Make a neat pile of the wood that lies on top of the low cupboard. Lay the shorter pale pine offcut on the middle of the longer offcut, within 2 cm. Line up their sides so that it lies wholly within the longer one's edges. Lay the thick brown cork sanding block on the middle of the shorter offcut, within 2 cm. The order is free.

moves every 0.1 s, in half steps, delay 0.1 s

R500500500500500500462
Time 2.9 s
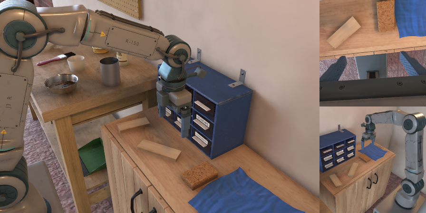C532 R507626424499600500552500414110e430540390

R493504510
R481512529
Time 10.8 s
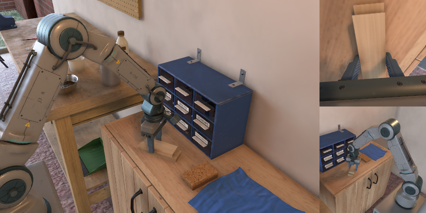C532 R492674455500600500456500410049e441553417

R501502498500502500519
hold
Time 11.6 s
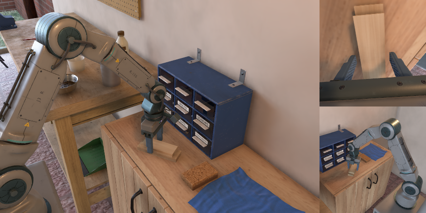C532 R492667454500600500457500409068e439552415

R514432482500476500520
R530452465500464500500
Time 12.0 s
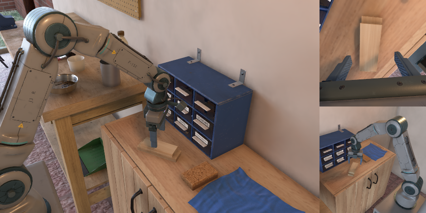C532 R499659446500600500484500401088e438548408

R555502438500452500500
R554504440498452499500
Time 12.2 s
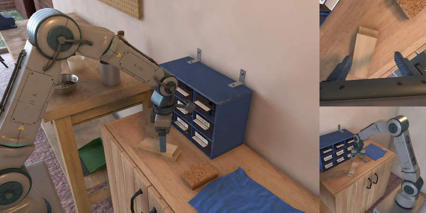C532 R505659440500600500502500400088e442549405

R555504438498454499500
R552504440500454500500
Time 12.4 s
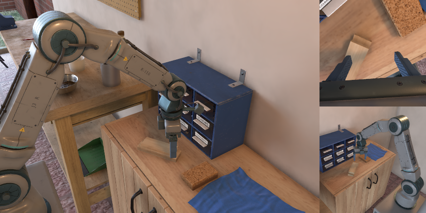C532 R509660435500600500515500401088e445549402

R553504438500452500500
R552506440498452499500
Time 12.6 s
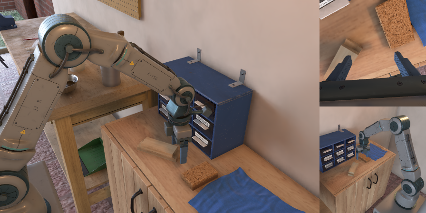C532 R516660427500600500536500407088e449551398

R553504442498456499500
R544502449500470500500
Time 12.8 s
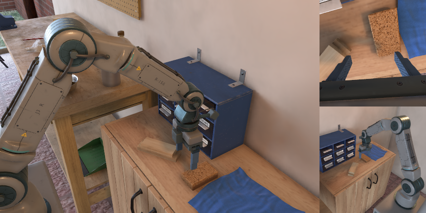C532 R522661421500600500550500414088e453552395

R534502460500484500500
R517502481
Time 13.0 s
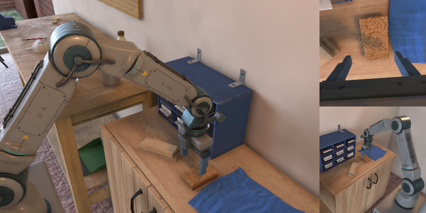C532 R525661417500600500553500415088e455553393

hold
R500500500500500500500
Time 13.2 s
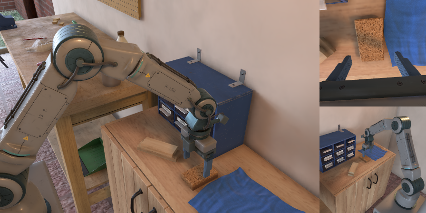C532 R525661417500600500554500416088e456554393

hold
hold
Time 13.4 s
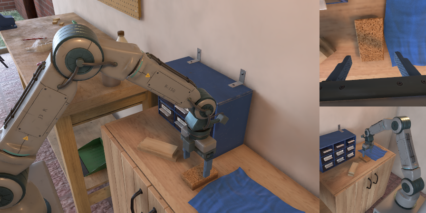C532 R525661417500600500554500416088e456554392

R503522508
R508544512
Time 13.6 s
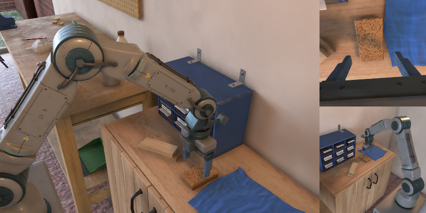C532 R526662417500600500554500416088e457554393

R509554510
R506552507
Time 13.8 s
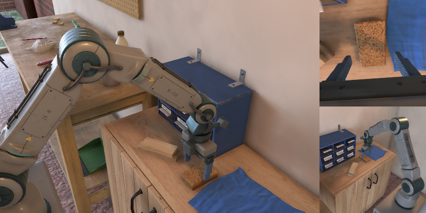C532 R527669419500600500554500416088e460557394

R501544503
R502534501
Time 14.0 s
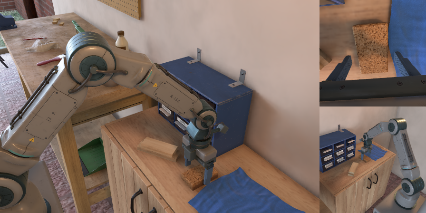C532 R527674419500600500554500416088e462560395

R500518500
R500506500
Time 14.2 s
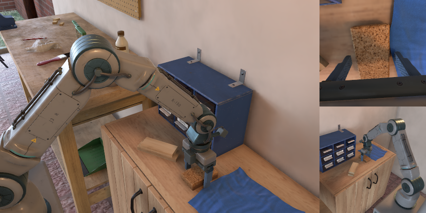C532 R527676419500600500554500416088e463561396

hold
R500500500500500500460
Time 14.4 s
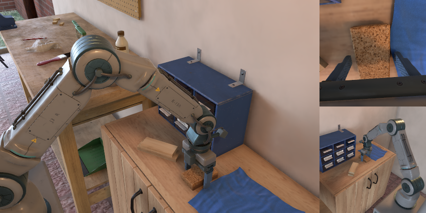C532 R527676419500600500554500416088e463561396

R500500500500500500460
R500500500500500500460
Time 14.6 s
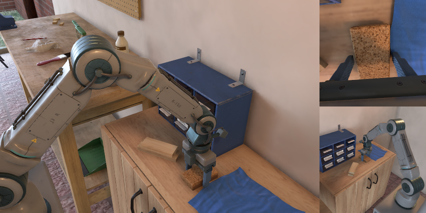C532 R527676419500600500554500416062e463561396

R500500500500500500490
R500500500500500500490
R500500500500500500490
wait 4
R498476499
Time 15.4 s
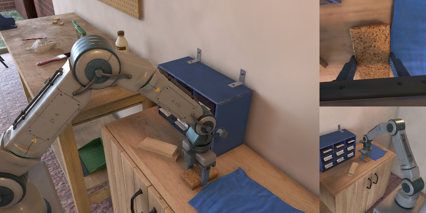C532 R527676419500600500554500416062e463561396

R498452499500502500500
R494430504500508500500
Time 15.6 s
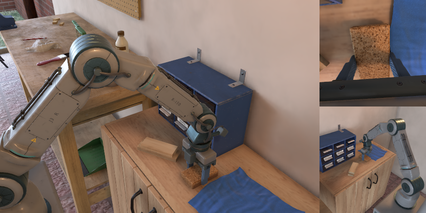C532 R527671419500600500554500416062e461558395

R488426512500518500500
R474444530500532500500
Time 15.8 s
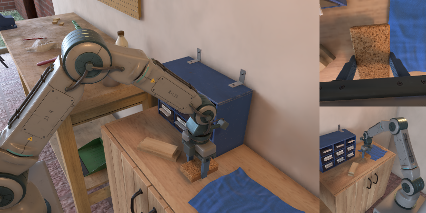C532 R526663420500600500548500412062e457555395

R459470545500542500500
R448492556500546500500
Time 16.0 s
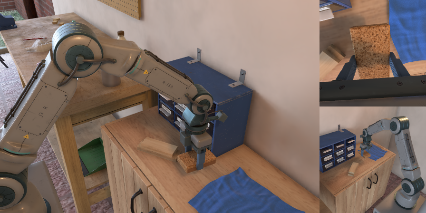C532 R520659426500600500530500405062e452553397

R445502557500548500500
R445504557500548500500
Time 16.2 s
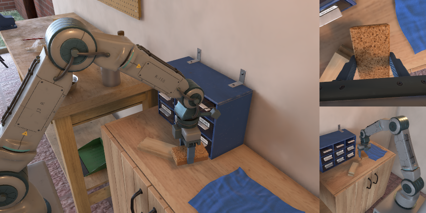C532 R514660432500600500512500401062e449551401

R447504558502548501500
R446504560502548501500
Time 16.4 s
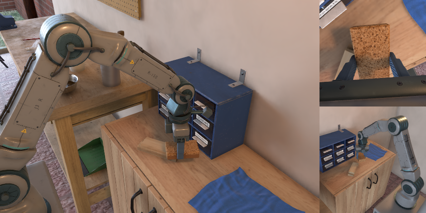C532 R510660437500600500499500400062e445550404

R445504557500548500500
R445506557500548500500
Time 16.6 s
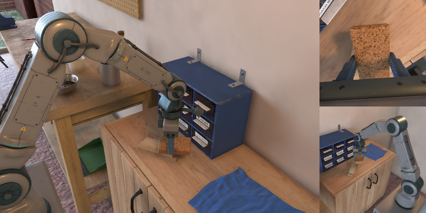C532 R502661445500600500477500403062e442550408

R447504558502546501500
R455504548502534501500
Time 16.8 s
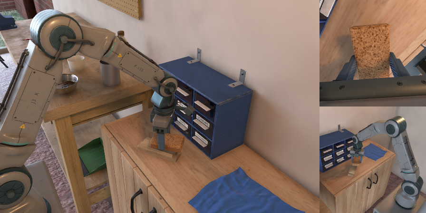C532 R498661449500600500464500407062e439549411

R465502537500518500500
R481502520
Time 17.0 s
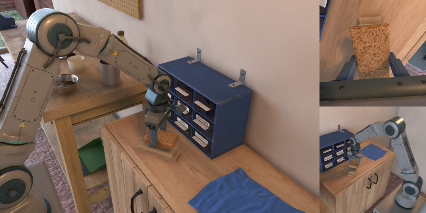C532 R494662454500600500457500410062e436549413

R495500507500502500500
R500500500
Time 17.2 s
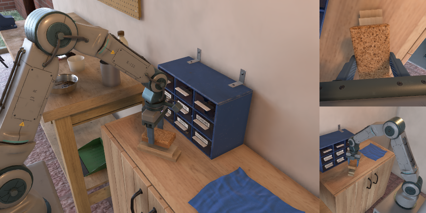C532 R493662455500600500457500410062e436549413

hold
R500502500
R501512498
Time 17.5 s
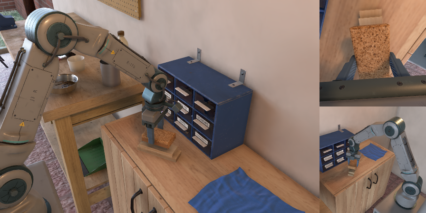C532 R493662455500600500456500410062e436549413

R503522497
R503524499
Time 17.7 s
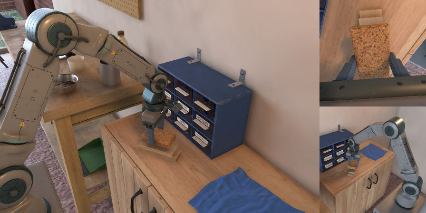C532 R493664454500600500456500410062e437550414

R500518500
R498512499
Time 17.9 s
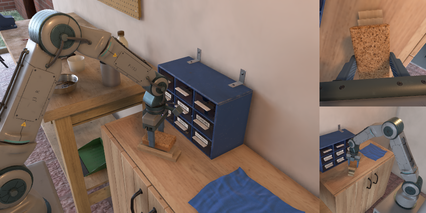C532 R493666454500600500456500410062e438551415

R500510500
R500508500
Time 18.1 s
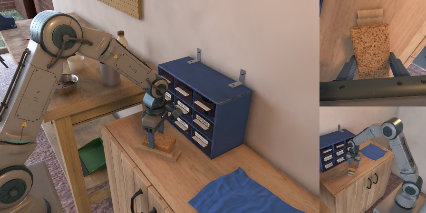C532 R493667454500600500456500410062e438551415

hold
R500500500
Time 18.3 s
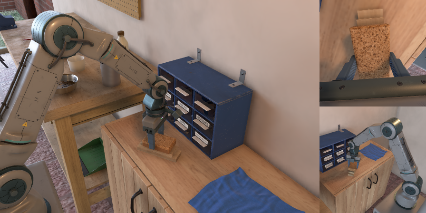C532 R493668454500600500456500410062e439551415

hold
R500500500500500500521
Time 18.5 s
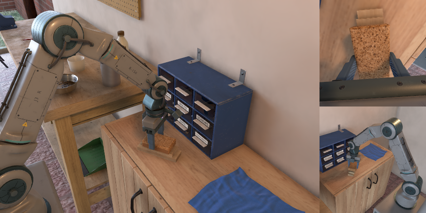C532 R493668454500600500456500410062e439552415

hold
hold
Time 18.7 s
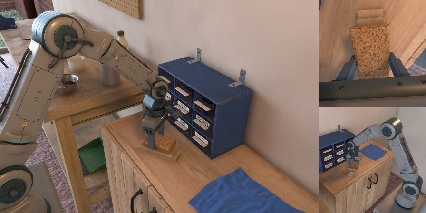C532 R493668454500600500456500410083e439552415

hold
R500496500
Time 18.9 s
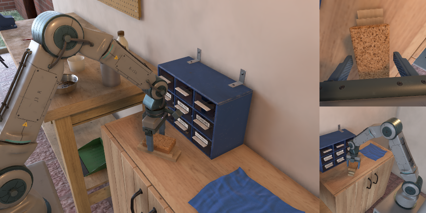C532 R493668454500600500456500410083e439552415

R500480500
R500458500
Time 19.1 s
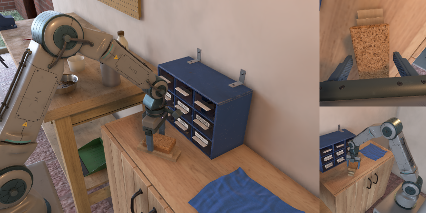C532 R493666454500600500456500410083e438551415

R495438502
R487426505500500500527
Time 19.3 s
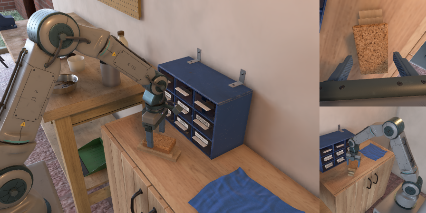C532 R492658455500600500456500410083e435549413

R470426513
R459432519
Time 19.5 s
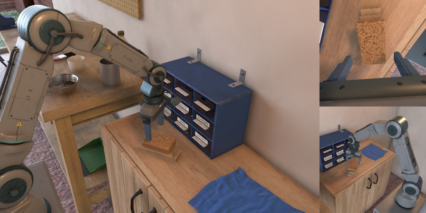C532 R489650456500600500456500410110e431546410

R458450521
R467470516
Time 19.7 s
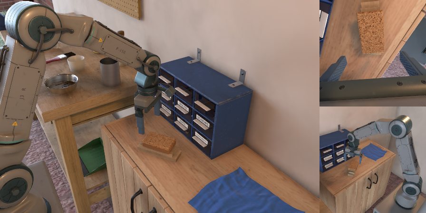C532 R485645459501600500457500410110e427544408

R482488507
hold
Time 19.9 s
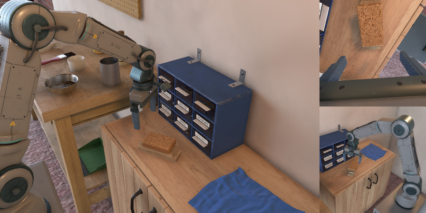C532 R483644459500600500457500410110e426543407

R500498500
hold
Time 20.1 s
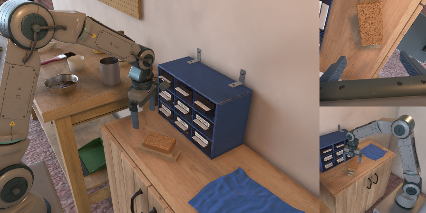C532 R483644459500600500457500410110e425543407

R500500500
hold
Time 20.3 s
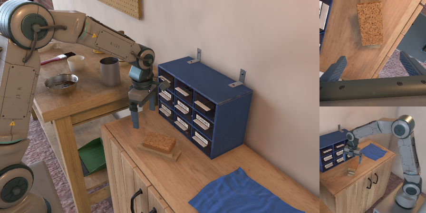C532 R483644459500600500457500410110e425543407

hold
hold
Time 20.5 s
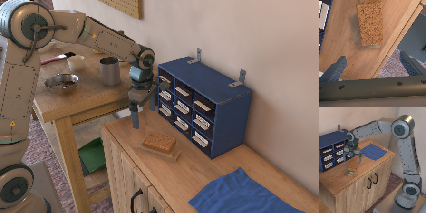C532 R483644459500600500457500410110e426543407

hold
hold
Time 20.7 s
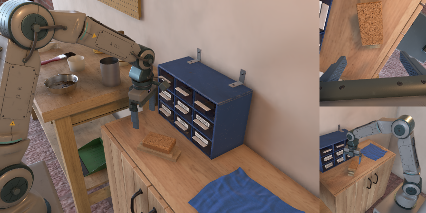C532 R483644459500600500457500410110e426543407

hold
hold
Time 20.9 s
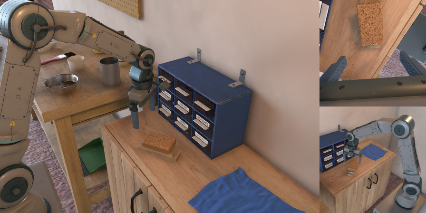C532 R483644459500600500457500410110e426543407

hold
hold
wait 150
done
